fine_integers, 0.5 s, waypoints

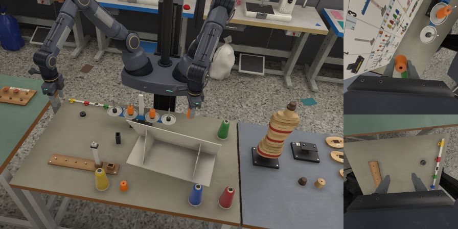R 459 -440 237, 0 0 -100, -100 0 0, 60. L 425 194 246, 0 0 -100, -96 -28 0, 33. Base. Camera 1326 177 1099, -71 -6 -70, -14 99 6
45945,-44008,23659,-22195,22216,5,5987,42507,19434,24576,25105,-18880,-12,3296,0,0,0

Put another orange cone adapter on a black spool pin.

45949,-44052,23634,-22195,22217,1,5987,32244,8115,19139,22268,-22219,-48,2184,21,23,-1
